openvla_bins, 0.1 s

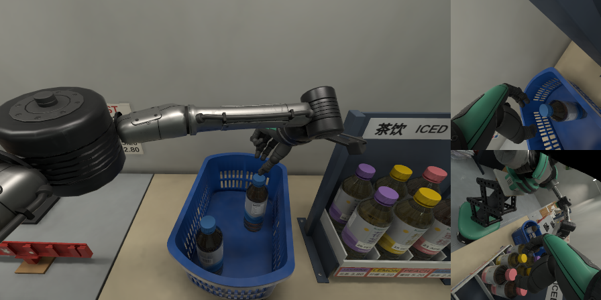R 478 36 287, -8 65 76, -96 16 -24, 46, tips 15 16 124, 23 77 125, 6 77 125, -10 40 66, -22 39 60. L 91 31 499, -41 72 57, -11 57 -81, 45, tips 15 -17 124, 24 -77 126, 6 -77 125, -10 -41 66, -21 -39 59. Base. Head 0 28. Camera 590, 0 -82 -58

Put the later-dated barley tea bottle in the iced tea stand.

128 128 128 128 128 128 122 128 128 128 128 128 128 128 128 128 128 128 128 128 128 128 127 133 132 128 128 128 120 128 128 128 128 128 128 128 128 128 128 128 128 128 128 128 128 128 128 128 128
